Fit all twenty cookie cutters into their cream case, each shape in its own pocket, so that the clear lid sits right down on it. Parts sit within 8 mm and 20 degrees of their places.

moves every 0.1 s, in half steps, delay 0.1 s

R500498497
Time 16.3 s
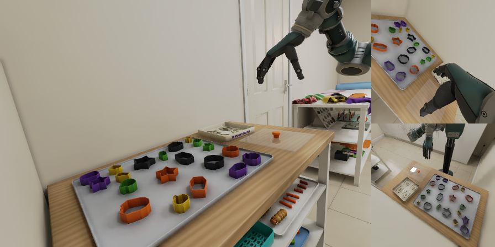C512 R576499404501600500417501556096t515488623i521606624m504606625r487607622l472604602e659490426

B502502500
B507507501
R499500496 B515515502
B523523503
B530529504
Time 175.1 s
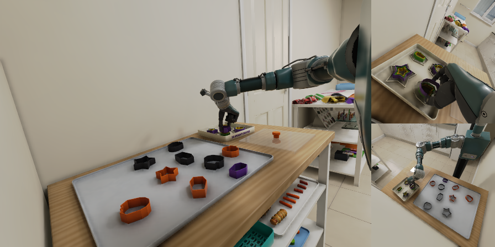C512 R542552470486598517576500565027t514516625i514573626m507545562r490543556l478542551e607498415

R500498498
R500502500
R500504502502498500500
R500506500
R501508496
R501510496
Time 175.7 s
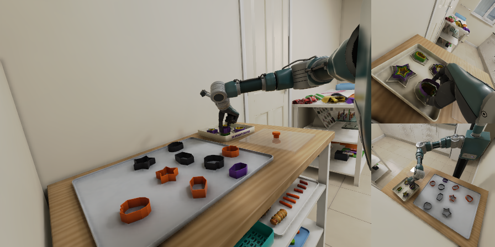C512 R542553471485597517575500566027t514516625i514573626m507545562r490543556l478542551e607499415

R498508498
R498508498
R499508496500502500500
R501508496
R500508498500504500500
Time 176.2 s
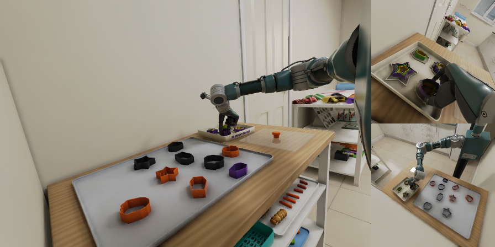C512 R542556471486597517576500565027t514516625i514573626m507545562r490543556l478542551e607500415

R500508498
R499508496
R501508496
R500508498e500496500
R500506498
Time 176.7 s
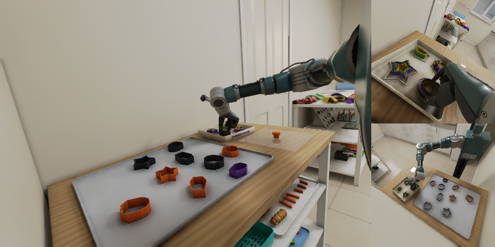C512 R542559471486597517577500564027t514516625i514573626m507545562r490543556l478542551e606501415

R499502496
R499502496
hold
hold
Rt501510499i501491499
Rt500503500i500497500
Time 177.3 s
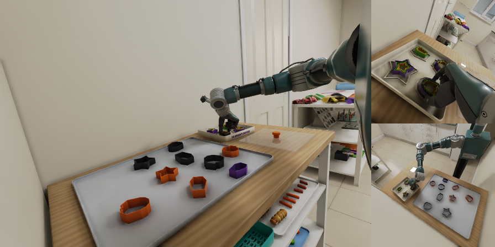C512 R542560471486597517577500564027t514516625i514573626m507545562r490543556l478542551e605500415

Rt500499500i500501500
Rt500498500
Rt500498500i500502500
Rt500498500i500502500
Rt500495500i500507500m500500502r500499501l500499501
Rt500492500i500510500m500499506r500499502
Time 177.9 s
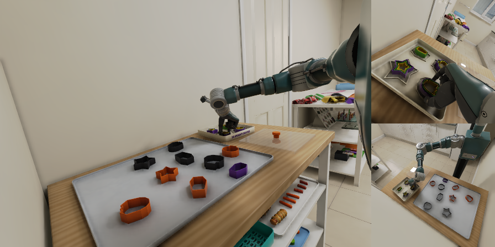C512 R542560471486597517577500564032t514513625i514576626m507545562r490543556l478542551e605500415

Rt501495500i501508500m500500507r500498506l501498505
Rm500500506r500499504l501499504
R500496498m499500506l501498504
R500482498r500498503l500500504
R501468496t500501500r500498503l500500504
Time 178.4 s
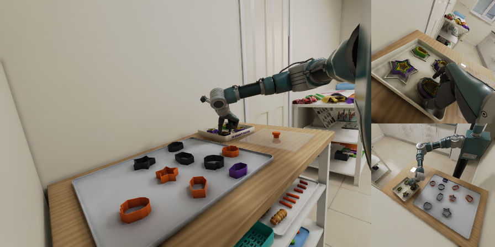C512 R542559471486597517577500564042t515508625i515585626m506544572r490541561l479539556e605500415

R500452490m500500501r500499503
R500444480498498498500r500500502
R497454454497496493500
R490470427496492491500r500501501
R486486399492490488500r500501501
